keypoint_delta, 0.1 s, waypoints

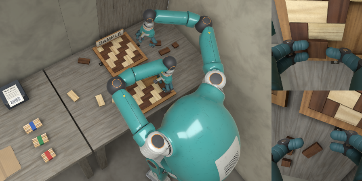R 129 1328 1031, 0 100 -1, -84 0 54, 44, tips 0 -31 130, 12 30 131, -12 30 131. L 227 1379 766, -1 100 -1, -53 0 85, 28, tips 0 24 130, 12 -21 131, -12 -21 131. Base. Camera 1423, 4 88 47, 100 -5 0

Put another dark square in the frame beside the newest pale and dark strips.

R498498507500500495497499507t500500500i500500500m500500500 L510505508509499488494499513t500493497i500505498m500505498 B500500500
